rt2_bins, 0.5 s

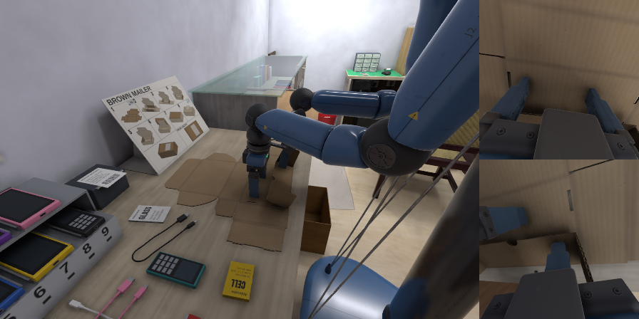R 387 -100 850, 16 22 -96, 11 -97 -20, 0. L 440 17 835, 1 0 -100, 8 -100 0, 94. Base. Camera 266 567 1266, 34 -79 -51, -93 -37 -3

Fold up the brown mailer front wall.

0 120 127 150 139 105 139 254 128 128 128 128 128 128 0 128 128 128
